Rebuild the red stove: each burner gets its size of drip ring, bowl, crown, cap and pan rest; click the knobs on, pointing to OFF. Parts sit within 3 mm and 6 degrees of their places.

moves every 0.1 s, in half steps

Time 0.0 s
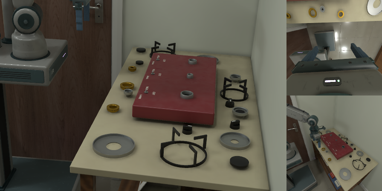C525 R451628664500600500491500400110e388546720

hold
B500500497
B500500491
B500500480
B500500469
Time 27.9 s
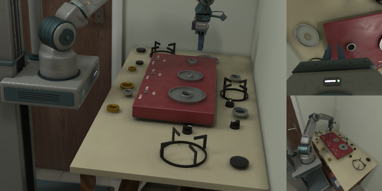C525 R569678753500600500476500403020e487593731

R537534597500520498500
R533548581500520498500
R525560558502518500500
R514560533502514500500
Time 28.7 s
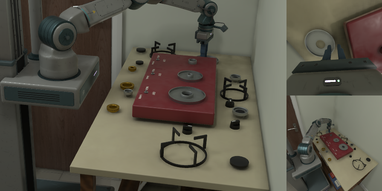C525 R575694769500600500460500408020e496617736

hold
hold
hold
R500514500
R498530498
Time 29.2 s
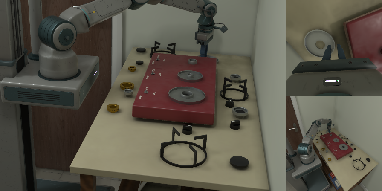C525 R575696770500600500460500408020e496617736

R498540498
R498538500
R500524500
R500510498
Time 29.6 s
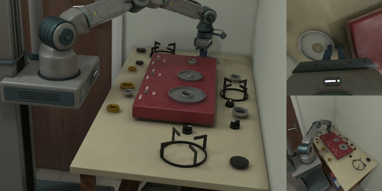C525 R575703769500600500460500408020e497620736

hold
R500500500
hold
R500500500500500500480
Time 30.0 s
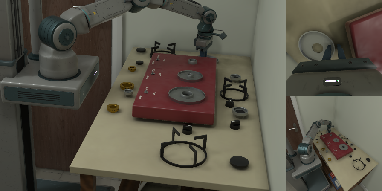C525 R575703769500600500460500408020e497620736

hold
hold
hold
R500492498
R500476498500498500500
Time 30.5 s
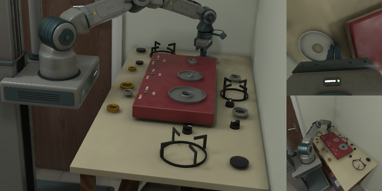C525 R575702769500600500460500408003e497620736

R500452496500492500500
R497430488500486500500
R491416473500482500500
R483408456500478500500
